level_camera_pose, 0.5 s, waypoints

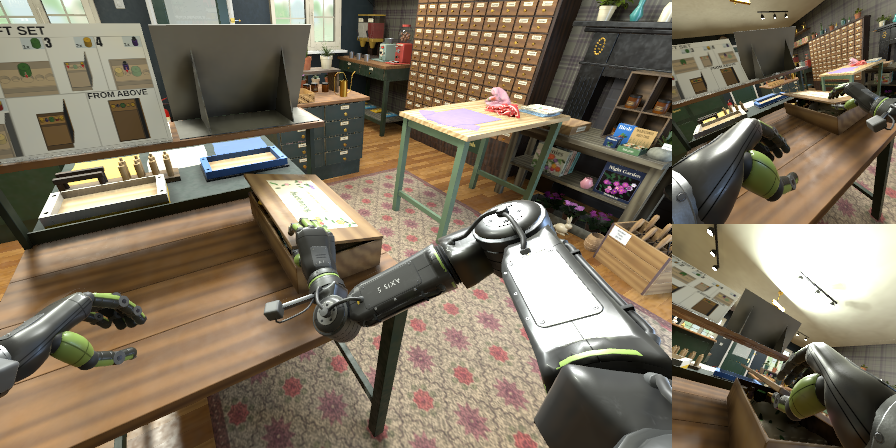R -87 406 541, -42 43 80, 2 -88 48, 18, tips 15 30 124, 21 63 125, 4 64 125, -12 63 121, -28 65 110. L -288 377 276, 40 83 39, 16 35 -92, 31, tips 15 -24 124, 21 -69 125, 4 -70 125, -12 -70 121, -27 -72 109. Base. Head -28 34. Camera 553, 0 56 83, 100 -1 0
R478601385458543580502412548018t500500500i500500500m500500500r500500500l500500500 L428594319540583539516535408031t500500500i500500500m500500500r500500500l500500500 B500500500 E500500

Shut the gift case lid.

R477604385456542579495411545016t501502500i500499500l500499500 L428594319540583539517536408031m501499500 B501499500
